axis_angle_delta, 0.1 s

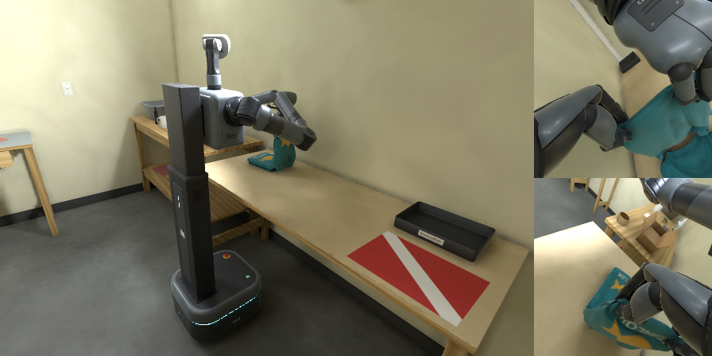R 462 31 1038, 3 -17 -99, -14 97 -17, 2, tips 12 35 124, 24 52 125, 6 55 127, -13 50 122. L 596 42 1042, 3 -16 -99, -14 98 -17, 3, tips 16 -29 123, 24 -49 124, 6 -49 126, -13 -47 121. Base. Camera -603 -1170 1448, 59 70 -40, 77 -63 2

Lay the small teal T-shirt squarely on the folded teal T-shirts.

right position: -0.2 1.5 -0.8; rotation: -0.94 -0.33 0.10 0.6; gripper: 0.0; thumb: 0.9 3.8 -1.9; index: -0.2 -2.1 -1.0; middle: 0.0 -1.7 -0.9; ring: 0.0 -0.1 -0.2
left position: -0.2 1.5 -0.8; rotation: -0.90 -0.15 -0.40 0.5; gripper: 0.0; thumb: 0.5 -3.5 -1.6; index: -0.2 2.1 -1.1; middle: 0.0 1.3 -0.7; ring: -0.1 0.0 0.0
base: 0.0 0.0 0.0
